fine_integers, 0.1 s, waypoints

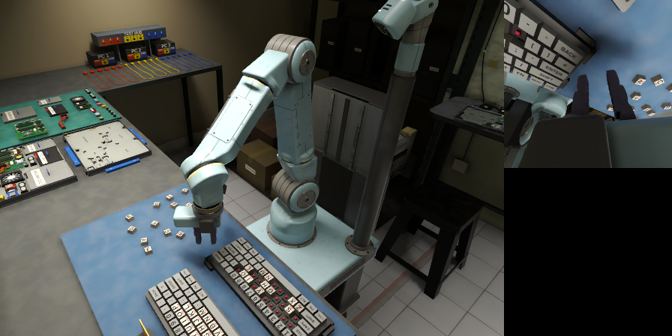R 392 46 920, -1 0 -100, 78 -62 0, 24. Camera 672 555 1508, -52 -65 -56, -78 62 1
39218,4615,92032,-28265,-13648,76,2400

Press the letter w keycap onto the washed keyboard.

39629,2863,92042,-26958,-16091,85,2400
